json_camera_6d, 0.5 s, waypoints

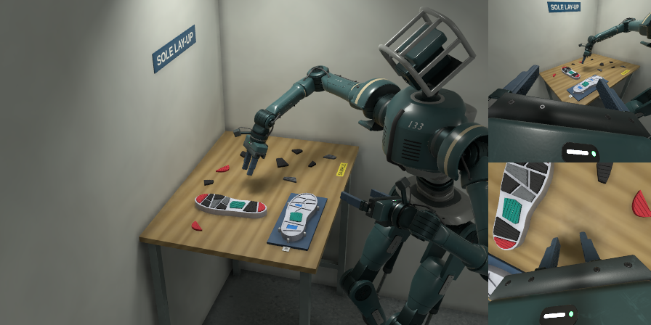R 14 26 2210, -30 89 34, -37 -43 82, 39. L 310 87 1549, -59 -31 74, 79 -2 62, 110. Base. Camera 1179, -4 -87 -49
{"right": {"position": [0.014, 0.026, 2.210], "rotation": [-0.881, -0.120, -0.458, -0.368, -0.434, 0.822], "gripper": 0.039}, "left": {"position": [0.310, 0.087, 1.549], "rotation": [0.176, -0.951, -0.255, 0.786, -0.021, 0.618], "gripper": 0.110}, "base": [0.000, 0.000, 0.000]}

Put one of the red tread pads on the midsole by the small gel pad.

{"right": {"position": [-0.072, -0.012, 2.346], "rotation": [-0.738, 0.043, -0.674, -0.643, -0.347, 0.682], "gripper": 0.039}, "left": {"position": [0.310, 0.087, 1.549], "rotation": [0.175, -0.951, -0.255, 0.786, -0.021, 0.618], "gripper": 0.110}, "base": [0.000, 0.000, 0.000]}
